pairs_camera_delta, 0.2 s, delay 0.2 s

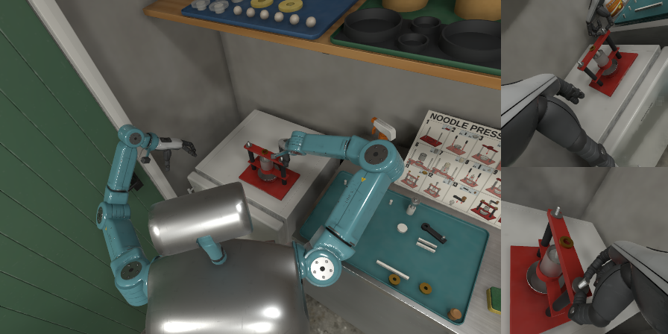R 131 -28 1154, -1 65 76, -14 -75 65, 13, tips 16 26 106, 18 64 108, 6 44 68. L -272 -24 1111, 16 64 76, -83 50 -25, 96, tips 15 12 123, 21 -106 124, 4 -106 125. Base. Camera 986, -15 -64 -76

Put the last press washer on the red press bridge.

R: position x=+0 y=+0 z=+0 grip=+9 thumb thumb_x=-1 thumb_y=-7 thumb_z=+0 index index_x=-1 index_y=+8 index_z=+0 middle middle_x=+0 middle_y=+0 middle_z=+2 | L: position x=+0 y=+0 z=+0 | base forward=+0 left=+0 turn_left=+0.0
